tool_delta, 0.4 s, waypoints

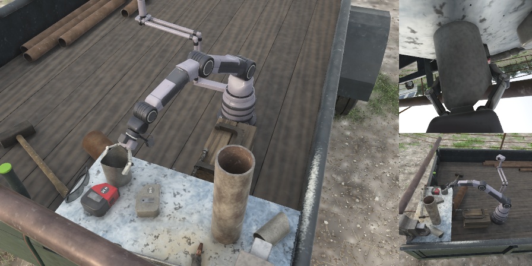R -270 809 646, -50 60 -63, 78 0 -63, 86. Camera 1735, 0 71 70, 100 0 0

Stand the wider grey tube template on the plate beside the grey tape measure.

R495500496500500500489
